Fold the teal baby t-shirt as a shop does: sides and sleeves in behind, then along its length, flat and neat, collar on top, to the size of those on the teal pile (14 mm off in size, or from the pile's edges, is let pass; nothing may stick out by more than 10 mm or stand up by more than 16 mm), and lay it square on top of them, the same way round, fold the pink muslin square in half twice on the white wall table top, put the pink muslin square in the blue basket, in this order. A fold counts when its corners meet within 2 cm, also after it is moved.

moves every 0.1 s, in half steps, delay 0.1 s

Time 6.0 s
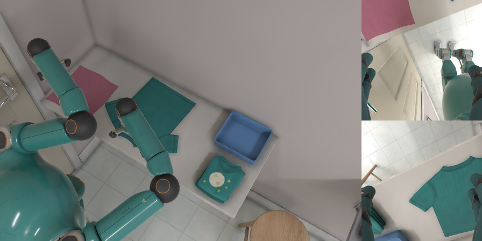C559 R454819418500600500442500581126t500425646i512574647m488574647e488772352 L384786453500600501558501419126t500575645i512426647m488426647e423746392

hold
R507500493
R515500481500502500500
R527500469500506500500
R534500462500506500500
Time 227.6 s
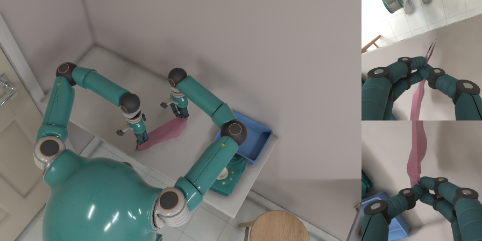C559 R500831454506599492444510582000t500495642i512505644m488503644e546779404 L458832426506599492443510582000t500505642i512498644m488496645e392782470

R502498453489528494500 L477500496489528494500
R504500451489530496500 L479502493491528495500
R505500446489530496500e519492481 L483502493491530497500
R507500444489530496500e521490478 L487502492491530497500
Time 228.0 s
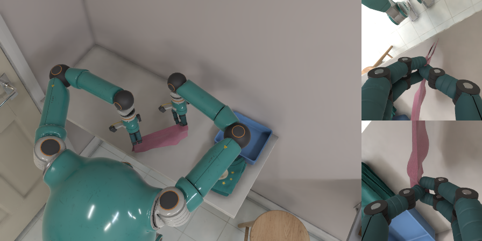C559 R500831444507598483463518591000t500496642i512505644m488503644e549778401 L454832425508598483462518590000t500505642i512498644m488496645e385785470

R505498442489530498500 L489500494491530497500
R503498443489530498500 L487500492489530498500e490508500
R502500441489530498500 L490500491489530498500
R502500439489530498500 L493502493489530498500
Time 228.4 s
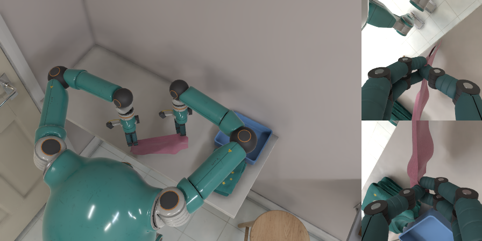C559 R501831431504597475483525595000t500496642i512505644m488503643e553777396 L451832423505597475483526595000t500505642i512498644m488496645e383788470

R498500440490530500500 L493502493490530500500
R496500440488530500500 L492502491490530500500
R493500436488532502500 L494502491490530500500
R491500433488534502500 L494502491490532502500
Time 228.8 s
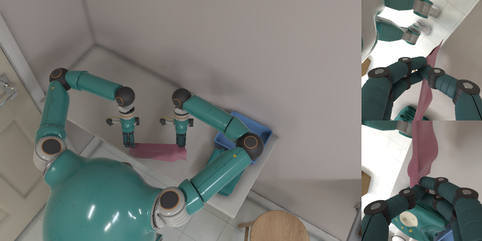C559 R500831418499595467504533594000t500496642i512505644m488503643e558777390 L450832421499594467504533594000t500505642i512498644m488496645e383791471

R486502429488534502500t500523485 L496504488488534502500
R484506428486536502500e524494460 L496506488488534502500
R484506430487534504500 L498506488490534504500
R483506436488532504500i500479489 L500508488490530504500
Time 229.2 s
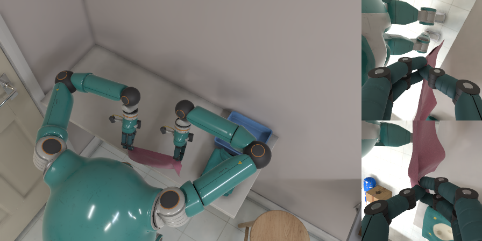C559 R497832403488591461527540587000t500496642i512506644m488503643e563776382 L449833418488591460527541587000t500505642i512498644m488496645e387795470

R485508446490526504500 L500510488490526504500
R487508456490520504500 L500510490492520503500
R489510467492516503500 L499512494496514503500
R490514475494512503500 L499514496496510503500
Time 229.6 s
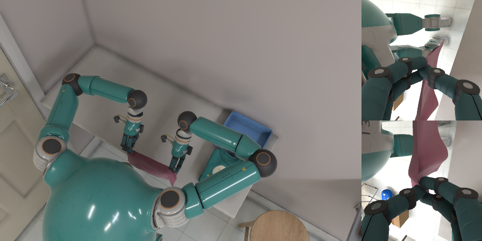C559 R493833393479588458541547578000t500496642i512506645m488503643e567777375 L449834416479588458540547578000t500505642i512498644m488496645e393799470

R492518479496508503500 L499518496496508503500
R493522483496508503500 L499522496498508500500
R496524488 L499524496498506500500e502510498
R499526492 L500524498e500508498
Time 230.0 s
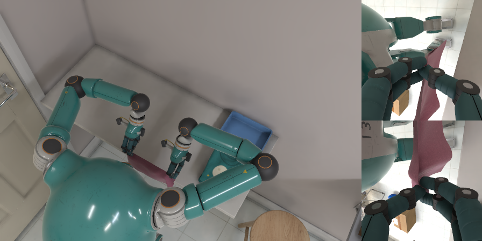C559 R491838389474587457545550574000t500496642i512506645m488503643e569779372 L448839415475587457544549575000t500505642i512498644m488496645e395802469

R499516496500502500500 L500516500
hold
hold
hold
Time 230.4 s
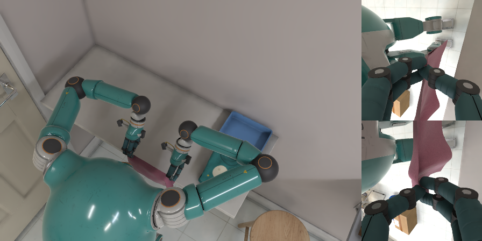C559 R491840388474587457546550574000t500496642i512506645m488503643e569781372 L448841415475587457545550574000t500505642i512498644m488496645e395803469

hold
hold
hold
hold
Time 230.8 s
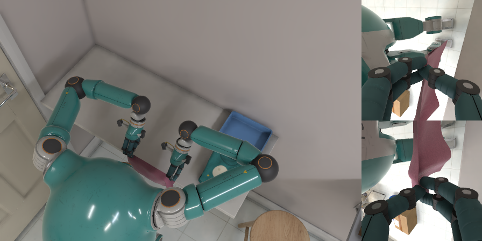C559 R491840388474587458546550574000t500496642i512506645m488503643e569780372 L448841415475587457545550574000t500505642i512498644m488496645e395803469

hold
hold
hold
hold
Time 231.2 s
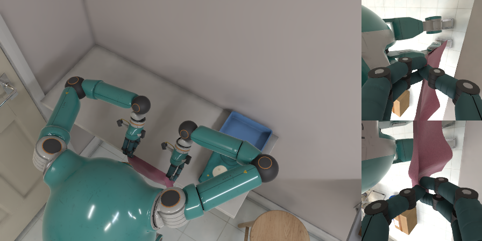C559 R491840388474587458546550574000t500496642i512506645m488503643e569780372 L448841415475587457545550574000t500505642i512498644m488496645e395803469

hold
hold
R500516500 L500516500
R500532500 L500532500
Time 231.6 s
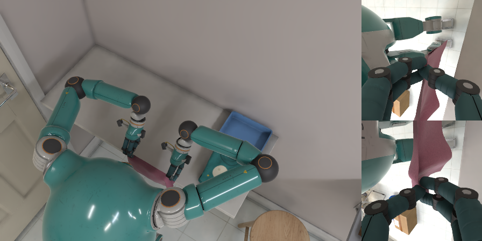C559 R491841388474587458546550574000t500496642i512506645m488503643e569780372 L448841415475587457545550574000t500505642i512498644m488496645e395803469

R502536500 L500538500
R502534500 L500536500
R500534500 L500534500
R500534500 L498534502
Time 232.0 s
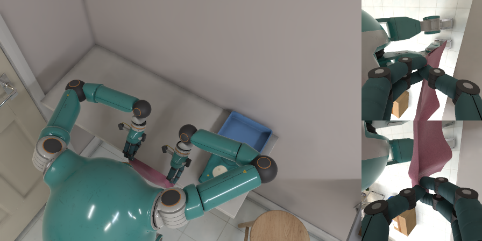C559 R491848388474587457546550574000t500496642i512506645m488503643e569785373 L448849414475587457545550574000t500505642i512498644m488496645e395807468

R502534502 L501534504
R502534502 L503534504
R505530503 L503530506
R505526507 L503526508
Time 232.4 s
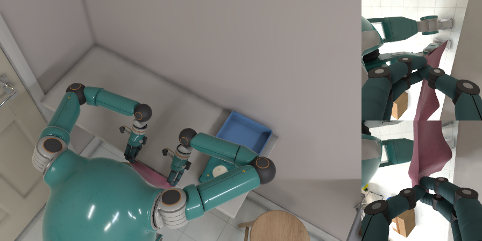C559 R492856388474587457546550574000t500496642i512506645m488503643e569789374 L449857415474587457545550574000t500505642i512498644m488496645e394812467

R508518511 L506518511
R508512513502500500500 L506512513502500500500
R511508516504500497500e499494504 L509508517
R513508520 L512508520504500497500
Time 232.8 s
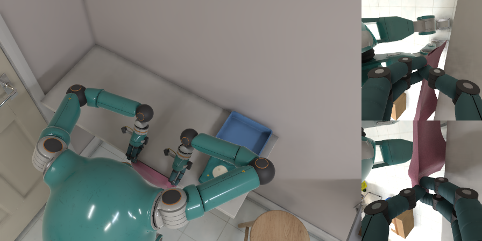C559 R493859391474587458546549574000t500496642i512506645m488503643e569791374 L450860417475587458545549575000t500505642i512498644m488496645e394813467

R516504522504500497500 L514506522
R513502520 L514502522504500497500
R513502520504500497500 L512502520e506488501
R513502520 L512502520504500499500
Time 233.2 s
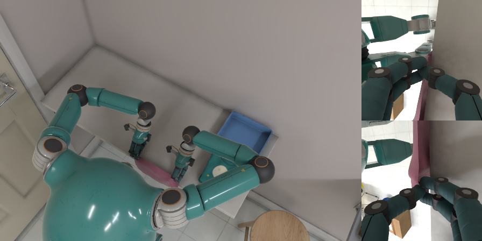C559 R496860396475588460546547575000t500496642i512506645m488503643e569791375 L453861422476588459545547576000t500505642i512498644m488496645e395813467

R513502520 L512500522
R513502520502500500500 L512502522502500498500
R513500520504500497500 L514500522502502498500
R513500520 L512500522504500499500
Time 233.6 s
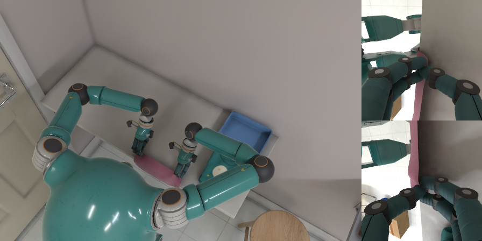C559 R499861400476589461547545576000t500496642i512506645m488503643e568790375 L456862427477589461546546576000t500505642i512498644m488496645e396812467

R513500520 L512500520504500499500
R514500522502500500500 L512502522
R514500522 L512500522502500498500
R513500520502500498500 L512500522
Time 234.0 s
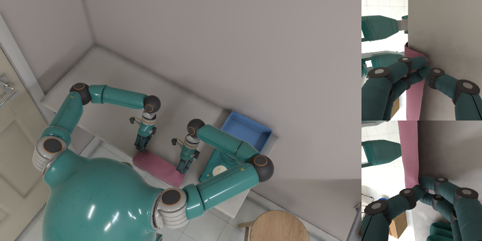C559 R502861405477590463547544576000t500496642i512506645m488503643e568790376 L459862431477590462546544577000t500505642i512498644m488496645e398811467

R513500520502500498500 L512500522502500500500
R513500520504500499500 L513500520
R513500520 L513500520502500500500
R515502520502500498500 L512502520504500497500
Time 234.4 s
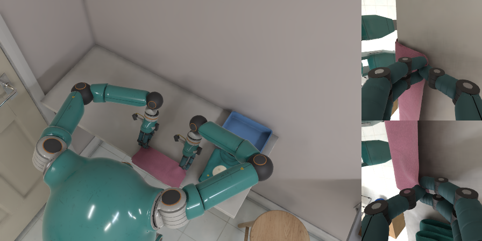C559 R504861409478591464547542577000t500496642i512506645m488503643e567790377 L462862436478590463546543577000t500505642i512498644m488496645e400810467

R513500518 L510502521
R513500518502500498500 L511500518
R513500518 L511500518
R513502518502500500500 L512500520502500500500
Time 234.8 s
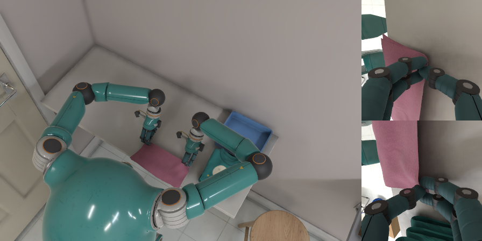C559 R507861414479591465548541577000t500496642i512506645m488503643e567790378 L464862440479591464547541578000t500505642i512498644m488496645e401810467

R511500518502500500500 L510500521
R511500518 L509500519502502500500
R511500518502500500500 L511502518
R513500518 L511502518502500498500
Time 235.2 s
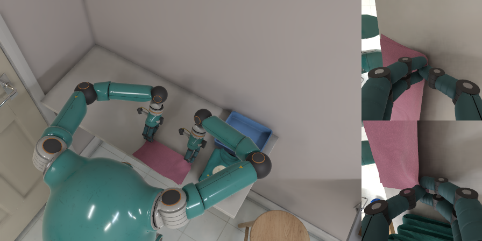C559 R509861418479591466548540578000t500496642i512506645m488503643e566791379 L467862444479591465548541578000t500505642i512498644m488496645e403809467

R513500516502500498500 L509502519
R511500516 L509500517502500500500
L506500511
hold
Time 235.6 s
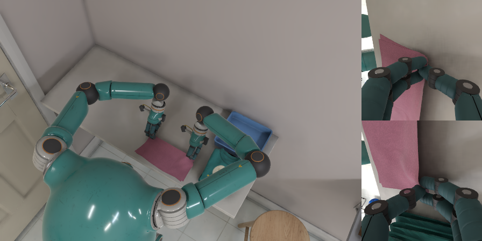C559 R512861421479592466549539578000t500496642i512506645m488503643e566791380 L469862448480592466548540579000t500505642i512498644m488496645e405808466

hold
hold
R504500510502494500500e495494509 L498500502502496500500
R508502521502490500500 L497500507502490500500
R508502525502488500500 L495500509500486498500
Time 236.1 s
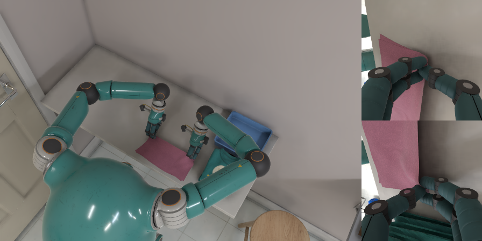C559 R512861422480592466547539579000t500496642i512506645m488503643e565791381 L469862448480592466547539579000t500505642i512498644m488496645e406808466

R508500525502486500500 L495500507500486498500
R509500527502486498500 L495502505502486500500e487494504
R511500529502486498500 L495502505502486500500
R509502529500484500500 L497500505500484500500
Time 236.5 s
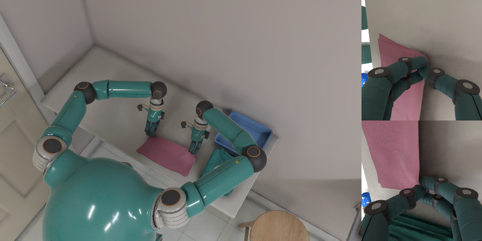C559 R514861428484593466540538584000t500496642i512505645m488503643e563791386 L468863449484592465539538584000t500504642i512498644m488496645e402808467

R509502529500484500500 L494500503500484500500
R507500529502482500500m500483490 L494500503500482500500
R507500531502480500500 L494500501500480500500
R508500535502480498500 L494502501500480502500
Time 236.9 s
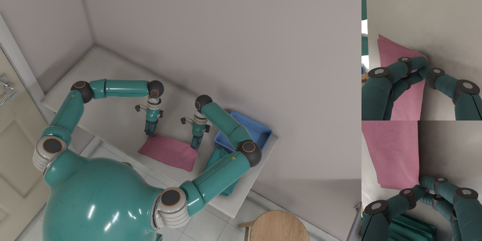C559 R515862434488593464529538588000t500497642i512505645m488503643e559792391 L468862450489593464529537588000t500504642i512498644m488496645e399808468

R506502537502478498500t500523485 L494502501502478502500
R504502538502476500500 L494500499502476500500
R503500540502476500500 L491500497500476500500
R501500540502478500500 L492500499500476500500
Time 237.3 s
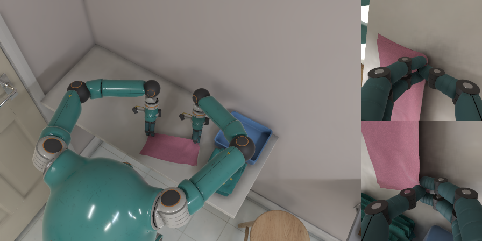C559 R516862442494593464515537592000t500497642i512505645m488503644e554793397 L467863450494593464515536592000t500504642i512498644m488497645e395809468

R500500538502478500500 L494500499500476500500
R500500536502478500500 L494502499500478500500
R496500535502478500500 L491502497500478502500
R494502536502478498500 L491500497500478502500
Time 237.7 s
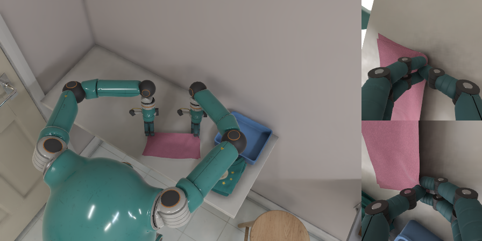C559 R516862450499593464500536593000t500497642i512505645m488503644e547794404 L466863450501593464499536593000t500504642i512498644m488497645e391810468

R493500534502478498500 L493500497500478500500
R491500534502478500500m500485492 L491500495500480500500
R489500532502480500500i500478488m500490495e465494524 L491500493500480500500
R489500530502480500500 L491500493500478502500
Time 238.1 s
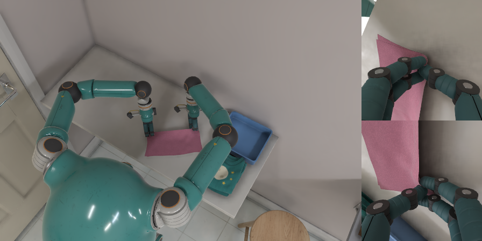C559 R514862457506593465485536592000t500499641i512506645m488496640e540794409 L465863449506594465485535592000t500504642i512498644m488498645e386810468

R487500531502480500500t500521486m500490494 L491502493500478502500
R487502529502480500500 L491502493500480500500e478494500
R486500527502480500500 L489502494500482500500
R486500525502482500500i500477488 L491500493500484502500
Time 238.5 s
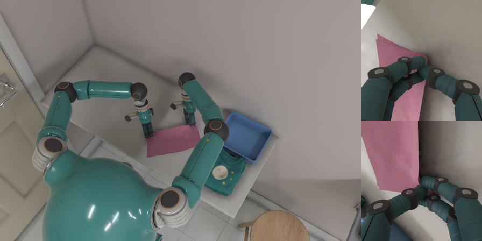C559 R511862463510594466472535589000t500500641i512506645m488496641e532794414 L464863448511594467471535589000t500504642i512497644m488498645e382810468

R486500523502486500500 L491500493498484502500
R487500520502488500500m500489494 L491500495498486500500
R489500518500488500500 L491502497500488500500
R491502518500490500500 L492502501500490500500
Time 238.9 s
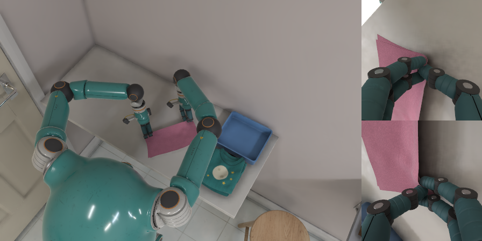C559 R508862468514594468462534586000t500500641i512506645m488496641e526794417 L462863448514594469462535586000t500504642i512497644m488498644e379809468

R491500518502492500500 L490502504500492500500
R489500518502494500500t500521485m500489493 L488502504498494502500
R489500518502494500500 L489500506498494502500
R489502518 L487502508
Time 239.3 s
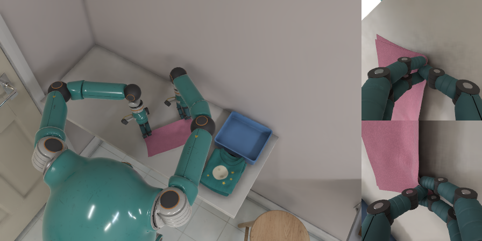C559 R505862471515594469457534584000t500500641i512505645m488495641e520795419 L461863449516594470457534583000t500504642i512497644m488498644e376809468

R491500518 L487502508500498500500
R496500513500498498500 L491502506500498500500
L496500501
hold
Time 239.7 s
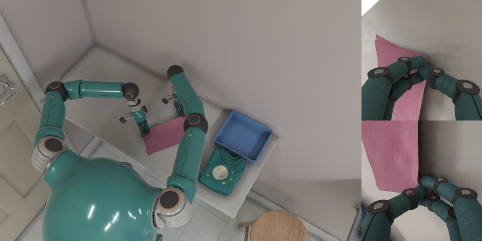C559 R503862474516594470455534583000t500500641i512505645m488495641e514796421 L459863451517594470455534582000t500504642i512497644m488498644e374809468

hold
R502500502t500518488i500481489m500492495 Lt500480487i500515491m500516490
Rt500501497i500496496m500507501 Lt500495496i500501497m500501497
Rt500482504i500513501m500521505 L498500498t500515502i500484501m500483501
R502500502t500474505i500520502m500528506 Lt500522504i500478503m500477503
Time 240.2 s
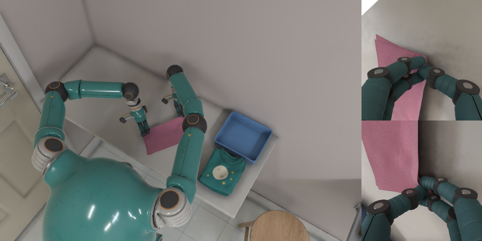C559 R503862474517594470455535582000t500500641i512506645m488497641e513796421 L459863451517594470455534582000t500504642i512497644m488498644e374809467

Rt500471506i500520502m500527506 Lt500525504i500477503m500477502
Rt500482503i500512501m500518503 Lt500514502i500487502m500487501
Rt500494500i500504500 Lt500504500i500495500m500495500
Rt500501500 Lt500499500
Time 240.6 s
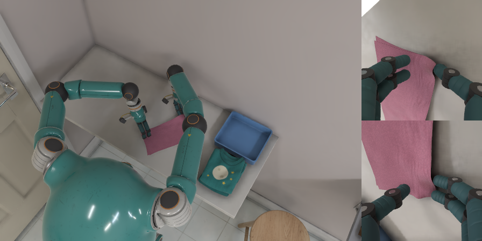C559 R503862475517594470455535583034t500473646i512525647m488523647e513796421 L459863451516594470454534582035t500527645i512475647m488475646e374809467

R498500502502500502500 L500500500i500501500m500501500
R499498504 L498498502502500502500
R499496504505500503500 L497496505505500503500
R495496505507500505500 L497496507507500503500
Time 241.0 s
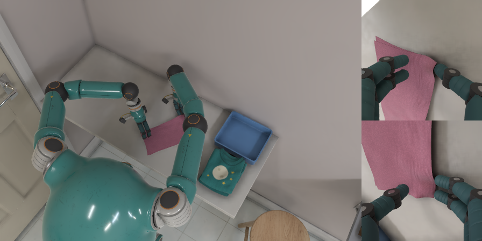C559 R503862475516594471455533583034t500474646i512526647m488525647e513796421 L458863451516594471454534582035t500526645i512475646m488474646e374809468

R497496505509500505500 L497496507509500505500
R497494507511500504500 L497494505511500506500
R497492509511500506500 L497492505511500506500
R497490507512500508500 L497490507511500506500
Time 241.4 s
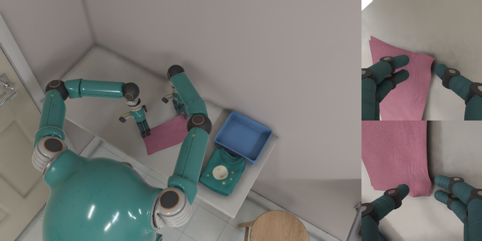C559 R502861476513596477454527585034t500474646i512526647m488525647e518794419 L458862452513596477453527584034t500526645i512475647m488475646e375807468

R497492507509500507500 L497494507509500507500
hold
L498500500502500500500
hold
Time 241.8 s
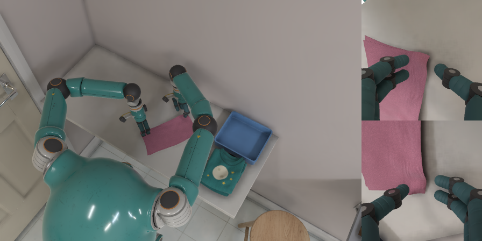C559 R502860478509598483453519586034t500474646i512526647m488525647e522793418 L457861454509598483452519586034t500526645i512475647m488475646e377805469

hold
R502492498502492502500i500499500m500499500 L502492500500510500500t500498500i500502500m500501500
R505482495502484502500 L502484500502518500500t500494499i500505499m500504499
R507476493502480502500 L502480500504522497500t500499500i500501500m500501500
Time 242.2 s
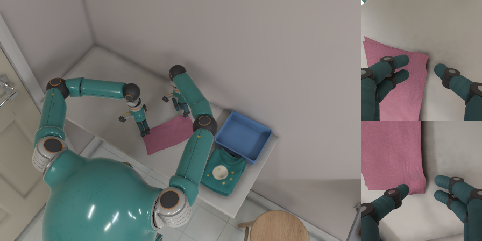C559 R501859478509598483451519585034t500474646i512525647m488525647e523793418 L457860454509598483455519587034t500526645i512475647m488475646e377804469

R506476489502478502500e525478490 L500480500504524497500t500501500i500499500
R506476487503476504500e528476487 L500480502502526498500
R508476485503474504500 L503478504502528498500
R507478481503474504500 L503478504504528497500
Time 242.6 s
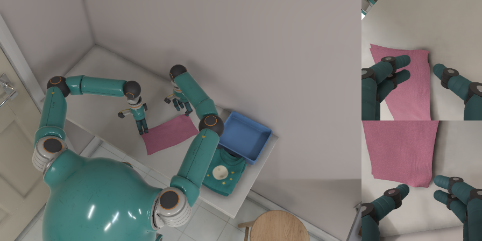C559 R503854476510599487438516576033t500474646i512525647m488524646e529789415 L457856454508598484471518594031t500525645i512476646m488476646e378802469

R507478479503474504500 L505478505504528497500
R506478477503472504500 L505478507504530497500
R506480473502472502500 L506478509504532497500
R505482471500472502500 L508478509504532497500
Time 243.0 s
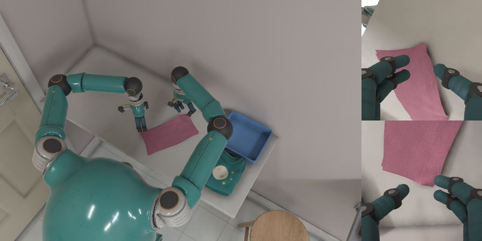C559 R504849471510599491423513563033t500474646i512525647m488524646e536785411 L458851455506599484493516598032t500525645i512476646m488476646e380800470

R503484469501470504500 L512478510504532497500
R501486467503470504500 L514480512503532495500
R500488465503470504500 L516482513505534495500
R498490464503470504500 L517486515506534497500
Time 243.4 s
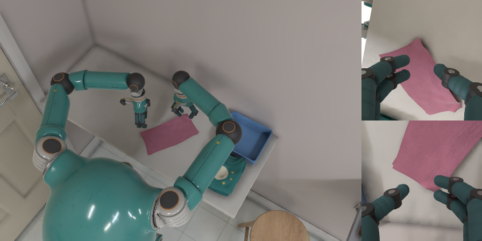C559 R505846465509599495411510544033t500474646i512525647m488524646e543783406 L460847457505599485517514598032t500525645i512476646m488476646e383797470

R496492464503468504500 L519490517504534497500
R494494464503468504500e524490476 L521492515504534497500e523488502
R492496465503470504500 L521494515505534495500
R490496465503470504500 L523496514505532495500
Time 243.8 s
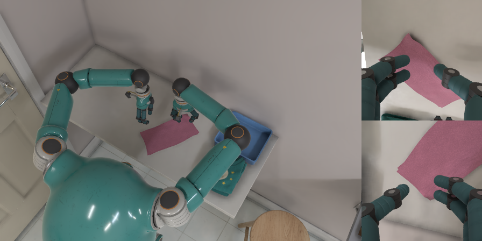C559 R504844457507600500403507522033t500474646i512525647m488524646e550782401 L464844461503599487542510590032t500525645i512476646m488476646e388796470

R487496468501470504500 L522498513504532497500
R485498470501472504500 L522500513504532497500
R483500470503472504500 L524502510504532497500
R483500472503472504500 L524502510504530497500
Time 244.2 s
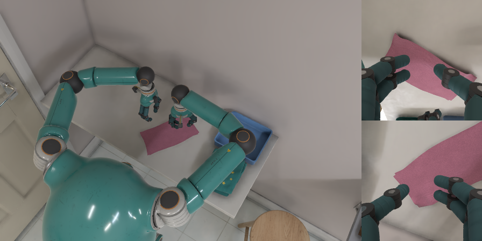C559 R502843450504600503400504500033t500474646i512525647m488524646e554781397 L469843464503599489563507578032t500525645i512476646m488476646e393795470

R482502475503472504500 L522502509503528495500
R480502477503474504500 L520502509505528495500
R480502479501476504500 L521504507504528497500
R479502481501476504500 L521504505504526497500
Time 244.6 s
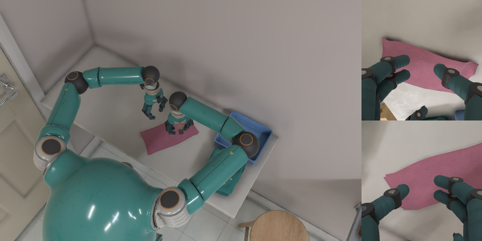C559 R498843444501600506402502480033t500474646i512525647m488524646e556782394 L474844466503600491578503562032t500525645i512476646m488476646e397795470

R479504483503478504500 L519504505504524497500
R479504485502478502500 L517504505504522497500
R482502487502480502500e496496503 L515504504502520498500
R489502494500488502500 L511502502502512498500
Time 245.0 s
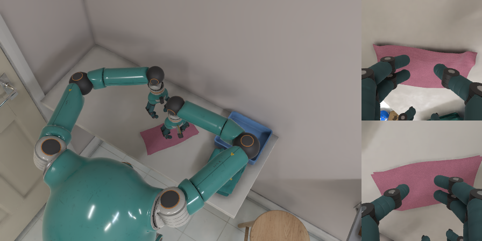C559 R493844441498600507407501463033t500474646i512525647m488524646e556783394 L478845467503600492589501546032t500525645i512476646m488476646e402795469

R498500498
hold
L500500500500500500500
R500502500 L500502500
R500510500 L501510496
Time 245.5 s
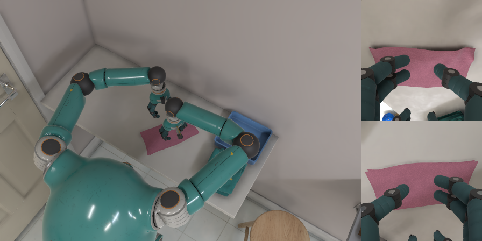C559 R492844440497600507409500459033t500474646i512525647m488524646e556782394 L479845467503600493591500541032t500525645i512476646m488476646e403796469

R500520502500498500500 L503520493500498500500
R501528504 L503528491
R501534504500498500500 L504534489500498502500
R500536502 L506536487498498502500
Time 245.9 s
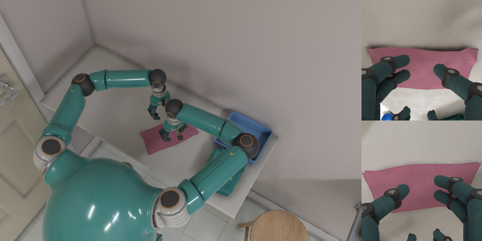C559 R492848440497600507409500458033t500474646i512525647m488524646e556785394 L480849466503600493591500542032t500525645i512476646m488476646e403798469

R501538504500498502500 L506536489498496500500e504514497
R501536504500496502500 L504536489500496500500
R501534504 L504536489
R500530502500498500500 L504530489500498500500
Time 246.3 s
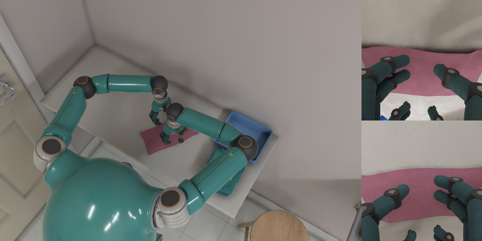C559 R492856441496600507410499456033t500474646i512525647m488524646e556789395 L481857464503600492590501544032t500525645i512476646m488476646e404801468

R500526502 L503526493
R500518502 L501520496
R500514502 L500514498
R500514500 L500512500
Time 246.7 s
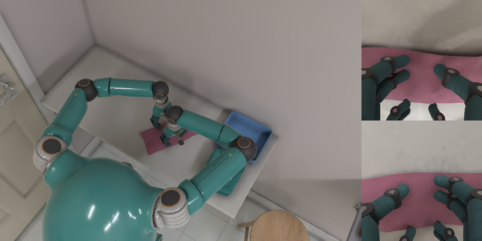C559 R492861441495600506411499455033t500474646i512525647m488524646e556793395 L482862462503600492589501545032t500525645i512476646m488476646e405804467

R500514500 L500514500
R500512500 L500512500
R500510500 L500510502
hold
